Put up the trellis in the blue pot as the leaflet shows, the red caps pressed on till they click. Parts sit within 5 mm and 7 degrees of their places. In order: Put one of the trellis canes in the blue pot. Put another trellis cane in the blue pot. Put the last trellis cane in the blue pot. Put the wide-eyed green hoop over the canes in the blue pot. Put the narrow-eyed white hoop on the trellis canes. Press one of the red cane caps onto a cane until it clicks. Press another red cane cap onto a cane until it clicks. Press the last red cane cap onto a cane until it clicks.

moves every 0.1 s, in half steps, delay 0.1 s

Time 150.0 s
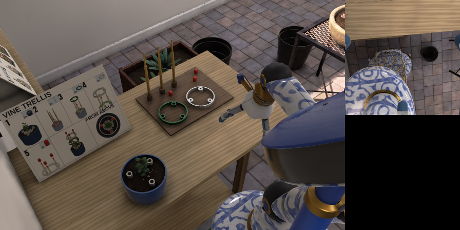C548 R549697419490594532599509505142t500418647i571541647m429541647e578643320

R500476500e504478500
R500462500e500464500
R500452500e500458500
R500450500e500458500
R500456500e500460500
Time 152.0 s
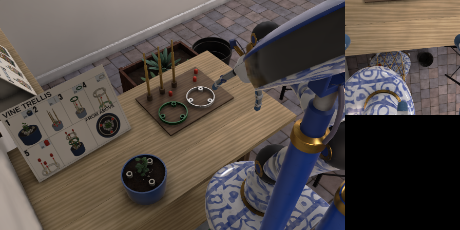C548 R545682442490594532599509505142t500418647i571541647m429541647e574628341

B527487500
B517492500
hold
hold
hold
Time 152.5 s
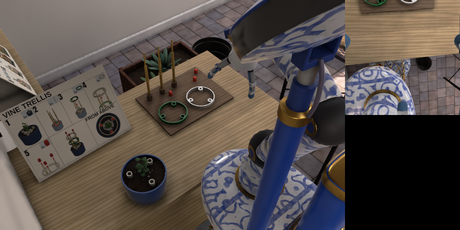C548 R543682453490594532599509505142t500418647i571541647m429541647e571628354

hold
hold
hold
hold
hold
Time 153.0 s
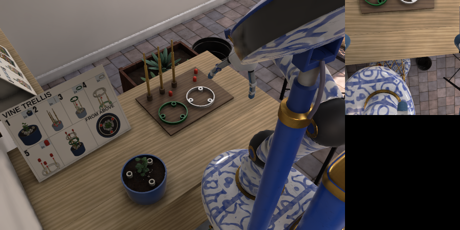C548 R543682452490594533599509505142t500418647i571541647m429541647e571628354

R480502518500498500500t500504500i497498500m503498500
R456506539500496500500t500509500i492495500m508495500
R438508555498496500500t500512500i490494500m510494500
R427508565500494502500t500510500i491495500m509495500
R423508569500492502500t500507500i491495500m509495500
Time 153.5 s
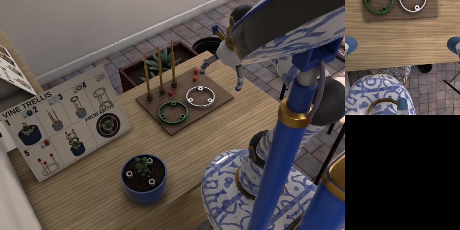C548 R530684463489594531599509509123t500431647i560535647m440535647e567622368

R421510569500492502500t500505500i491495500m509495500
R419510569500494502500t500505500i491495500m509495500
R419510569500494504500t500506500i491495500m509495500
R421508571502494504500t500507500i491495500m509495500
R421508571502492502500t500508500i491495500m510495500
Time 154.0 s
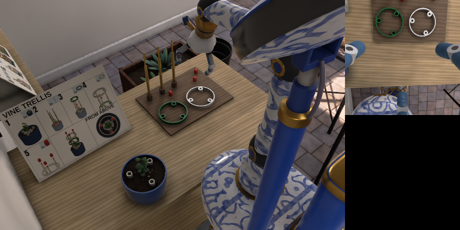C548 R510686480486595529599510514099t500439647i548528647m452528647e560618389

R419510569500492502500t500508500i490494500m510494500
R419510569500494504500t500508500i490494500m510494500
R419508571500494504500t500508500i490494500m510494500
R421508571502492502500t500508500i495497500m505497500
R419510571502492502500t500511500i496498500m504498500
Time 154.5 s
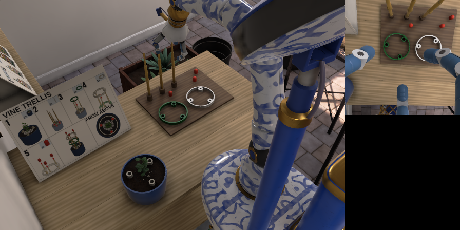C548 R488689500484595527597511520068t500452647i534520647m466519647e549622416

R419510569502494502500
R421510569500494502500t500508498i487493496m513493496
R427508565500494504500t500502499i499499499m501499499
R442506555502494504500t500503500i502501500m498501500
R460504537t500501501
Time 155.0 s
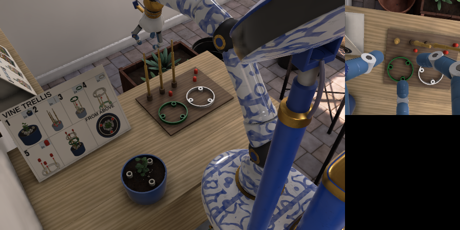C548 R467692517481595525596512526050t500463646i527516645m473516645e534637438

R480500518502498502500
R493500507
hold
R500498500
R500502500t500503500i498499500m502499500
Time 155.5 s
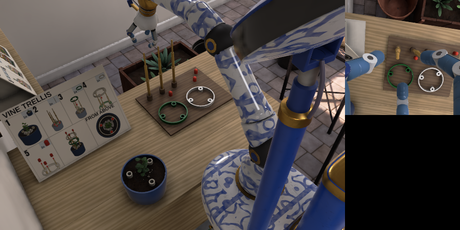C548 R463692521480595526595512527055t500464647i531518646m469518646e528644444

R496520498t500509500i493496500m507496500
R494542499t500512500i490494500m510494500
R490562499498498498500t500512500i490494500m510494500
R490574501496498498500t500505499i495497499m505497499
R494574501494498497500t500515494i482490492m518490492
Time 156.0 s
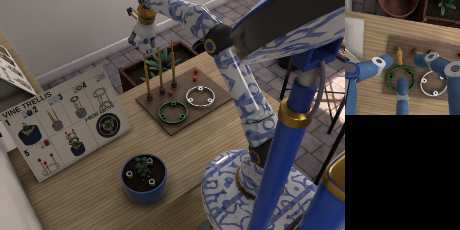C548 R461703521481595525595512528031t500477647i521512646m479512646e528644444

R500570500493500495500t500501500i498499500m502499500
R500566500493500495500t500508497i491495496m509495496
R498562500493500495500t500494503i506503504m494503504
R498554500494500497500t500496502
R500540500496500498500
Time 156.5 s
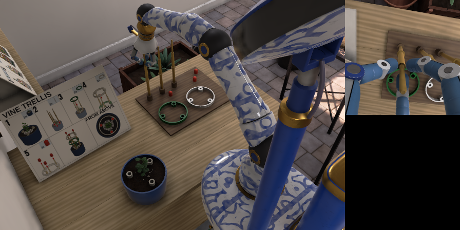C548 R461722521485597518596509527017t500482645i514508645m486508645e524651449

R502520500
Ri501501500
hold
hold
Rt500509500i491495500m509495500
hold
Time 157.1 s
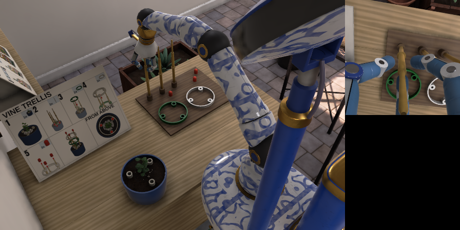C548 R461726521486597517596509527025t500480647i518510646m482510647e524653450

Ri492495500
hold
Rt500502500i495497499m504498499
Rt500504499i493496498m506497498
Rt500505498i490495497m508496497
Rt500506497i489495495m510495495
Rt500507496i488494493m511495494
Rt500508495i489495493m512495493
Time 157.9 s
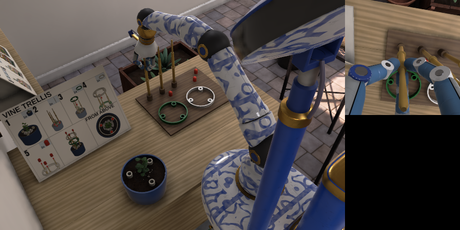C548 R461726521486597517596509527007t500487647i510505648m490505648e524653450

hold
hold
R500472500
R500448502500500498500
R500444502
R498454500
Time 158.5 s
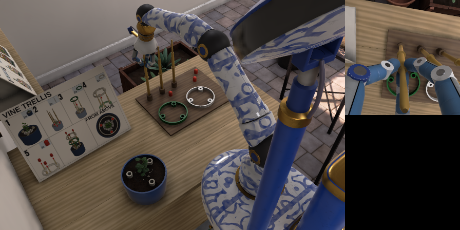C548 R461720521486598517596509527007t500488646i510506647m491505647e523652449

R500472500
hold
hold
hold
R518494478500494500500e527470489
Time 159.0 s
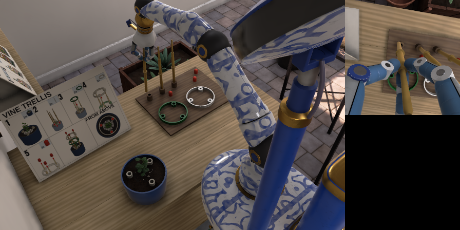C548 R461714521487598517596508527007t500488646i510506647m491505647e523652449

R539488455500488498500
R557478435500484498500
R564476422500482498500
R565476416498482498500
R561476413498480496500
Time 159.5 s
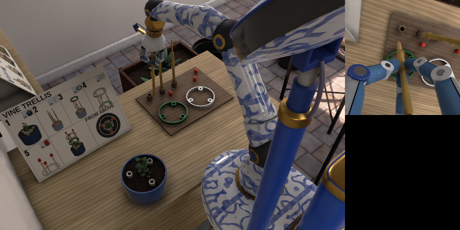C548 R472710508486598516592507538007t500488646i510506647m491505647e535636438

R552474410498480496500
R542474405498480496500
R531472400498480496500
R523472397498480498500
R517472398498480498500
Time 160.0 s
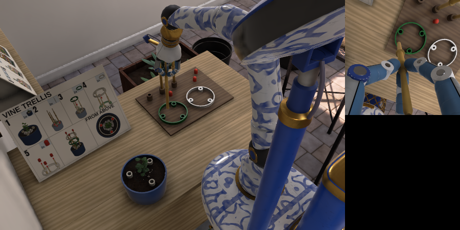C548 R485703483485598514584505555007t500488646i510506647m491505647e548622416

R513472398498480498500
R511472396498480498500
R511472396498480496500
R508474394498480496500
R502480393498480498500
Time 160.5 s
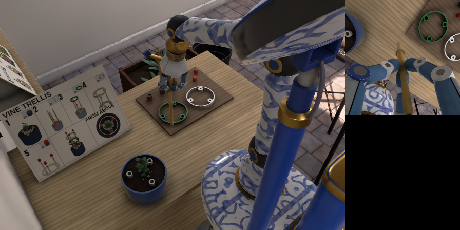C548 R489696454484598512572503569007t500488646i510506647m491505647e557618392

R490488394498478498500e523506437
R480494396498478498500e517506454
R469504399498480498500
R461512402498480498500
R455516406498480500500
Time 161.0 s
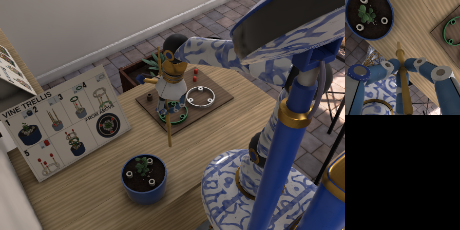C548 R486694425484598509557502582007t500488646i510506647m491505647e564620376

R454518413498482500500
R462514430498484500500
R472508451498488500500
R485504474
hold
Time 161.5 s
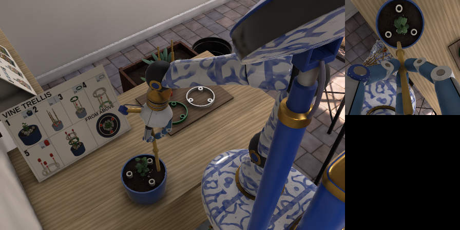C548 R476698404484598506544501590007t500488646i510506647m491505647e563619378

hold
hold
hold
R488502485
R477504472
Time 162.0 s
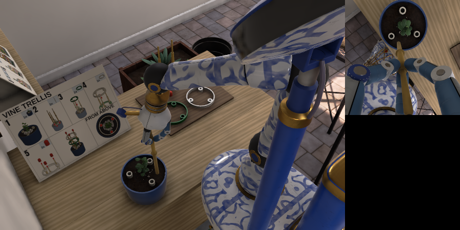C548 R475698403483598506543502590007t500488646i510506647m491505647e562619379

R475504471
R479504476
R488508485
R498512496
R504514500
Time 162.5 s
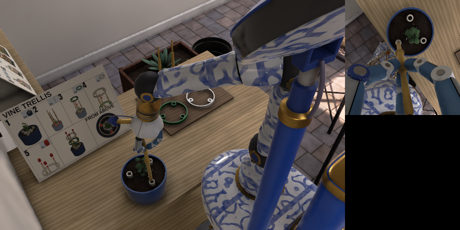C548 R470700397483598506544502590007t500488646i510506647m491506647e559619383

R504514500
hold
R500502502
hold
hold
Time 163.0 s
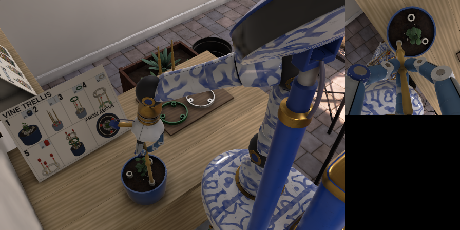C548 R470703397483598505543502590007t500488646i510506647m491506647e558619384

R502512500
R502526500500500502500
R502532502
R502530502
R502528500
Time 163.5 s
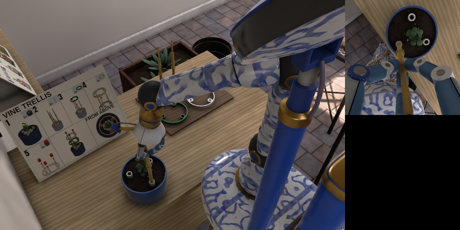C548 R470708397482598505543503590007t500488646i510506647m491506647e558619385

R500524498
R500514500
hold
R502500500
hold
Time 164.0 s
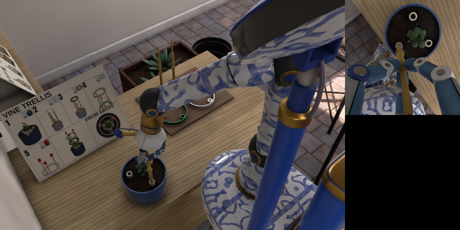C548 R470713397482598505543503590007t500488646i510506647m491506647e556618387

Rt500500501i499499499m501500499
Rt500500501i499500500m501500500
Rt500500499i500501500m500500499
Rt500499499i501500500m499500500
Rt500498499i501501499m499501499
Rt500498500i502501500m498501500
Rt500495500i506503500m494503500
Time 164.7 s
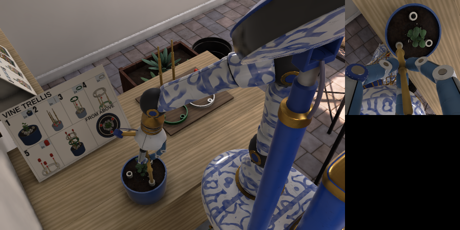C548 R471713397482598505544503590012t500485646i512507647m489507647e556618387

Rt500489500i510505499m490506500
Rt500485500i513507499m487508500
Rt500483500i514509499m485509499
Rt500489500i511507500m489506500
Rt500495500
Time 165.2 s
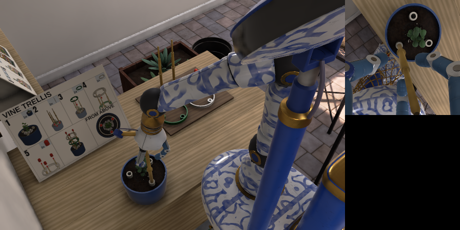C548 R471713397482598505544503590047t500467646i527515647m473516647e556618387

hold
hold
hold
hold
R500496500
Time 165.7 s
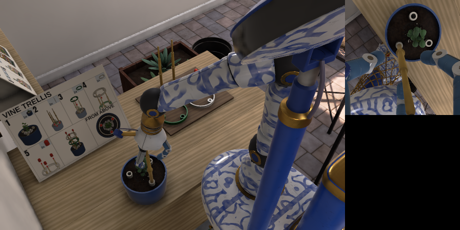C548 R471713397482598505544503590055t500464647i531518647m469518647e556618387

R498472500
R498444500
R500426500
R500418504
R500418514
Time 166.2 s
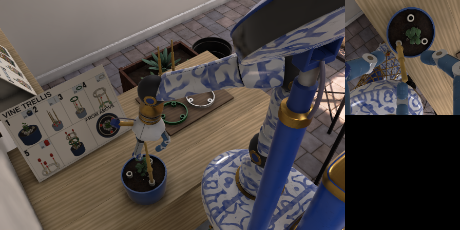C548 R470700397482598506543503590055t500464647i531518647m469518647e560619382

R502428532
R501460564502500500500
R502492592504502500500
R503506602506502499500
R504508604506502499500
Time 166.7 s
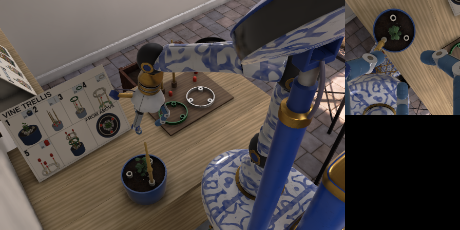C548 R471688413482598507544501590055t500464647i531518647m469518647e560619382

R504510604506502499500
R504510606506502501500
R504510606506500501500
R503510602508500499500
R504510604508502501500
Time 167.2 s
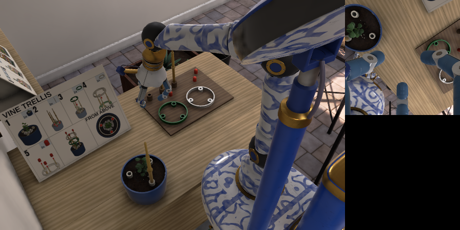C548 R472691442482598512545497589055t500464647i531518647m469518647e554618394

R504510604506502501500
R504508606506502501500
R502508606506502501500
R504510604508502501500
R504510604
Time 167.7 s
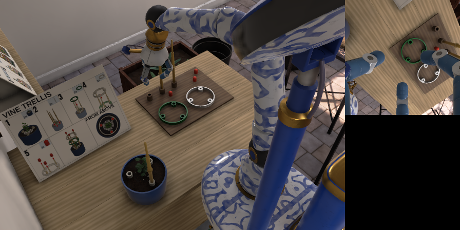C548 R473693472482597517546493588055t500464647i531518647m469518647e549621410

R501508602506500501500
R502510604508502501500e487526566
R502510604508502501500
R504508604506502501500
R502508604506502501500
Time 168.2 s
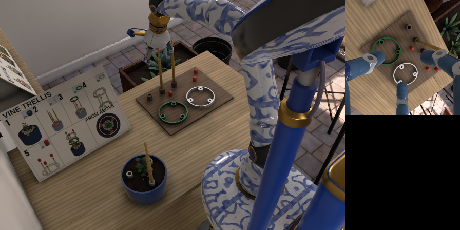C548 R474696500482596522547489587055t500464647i531518647m469518647e544628428

R502510604508500501500
R501510602508500501500
R500510595506502501500
R500518568506502501500
R500524540
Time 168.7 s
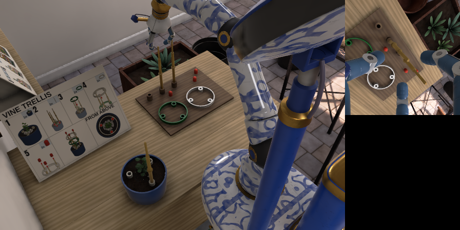C548 R475699528482595526548485586055t500464647i531518647m469518647e538642446

R500514516
hold
hold
hold
R500520498498500498500t500503500i498498500m503499500
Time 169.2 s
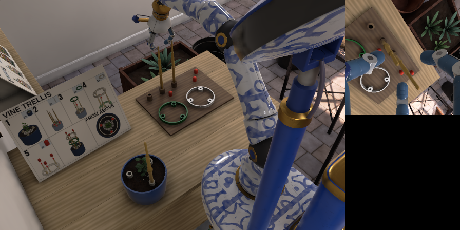C548 R475702531482594528549484586055t500464647i531518647m469518647e536645450

R500544498494500497500t500508500i493496500m508496500
R500556498493500495500t500512500i490494500m511494500
R500560498493500495500t500511500i489494500m510494500
R500560498493500495500t500504499i494497498m506496498
R500562500492500497500t500515494i481489491m519489490
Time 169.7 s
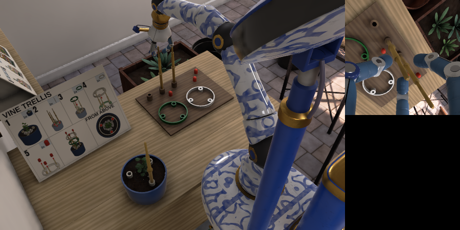C548 R475715531486596523548487587031t500477647i521512647m480512647e535648452

R500552500494500497500t500502500i497498499m503498499
R500540500496500496500t500509497i488493495m512493495
R500522500t500495503i507504504m492505504
Rm493504504
Rt500494503i509505505m490506505
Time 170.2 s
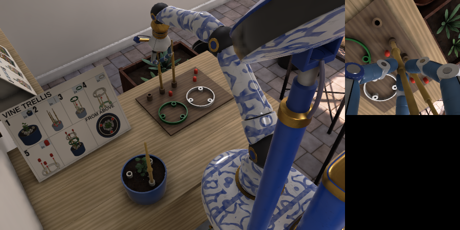C548 R475726531488598519548489587015t500483645i513507644m488507644e532654456

R500500500i504502502m496502502
Rt500507500i492495500m508496500
Rt500510500i490494500m510494500
hold
hold
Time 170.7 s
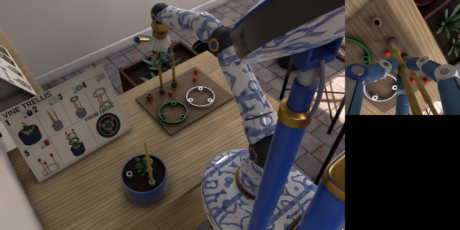C548 R475726531488598519548489587010t500486647i512506647m489507647e532654456

Ri495498498m504497498
Rt500503498i493497497m506496497
Rt500505497i491496495m508495495
Rt500506497i490495495m509495495
Rt500507497i489495494m511495494
Rt500508496i488494493m512494493
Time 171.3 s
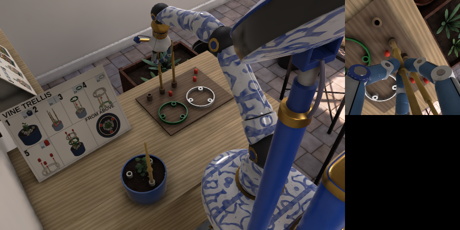C548 R475726531488598519548489587007t500487647i510506647m490505647e532654456

hold
hold
R500472500e506498501
R500448500
R502444500
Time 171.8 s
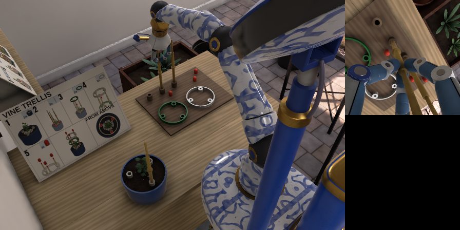C548 R475720531488598519548489587007t500488647i510505647m490505647e533653455

R500452500
R500472500
R500492500
hold
hold
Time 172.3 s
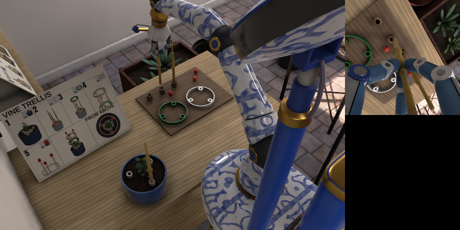C548 R475714531488598519548489587007t500488647i509505647m490505647e533653455

R495494474498494500500
R490486447498488498500
R488478425500484498500
R484476411500480498500
R483476403498478498500
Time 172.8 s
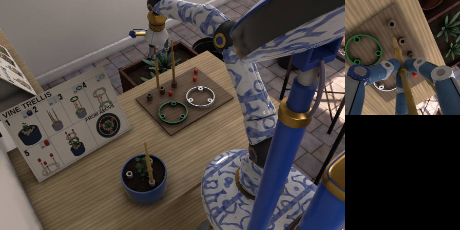C548 R472711518487598517539489591007t500488647i509505647m490505647e535645449

R481478402496478498500
R481480403496480498500
R481480402498478498500
R481482402498478498500
R481484402498478498500
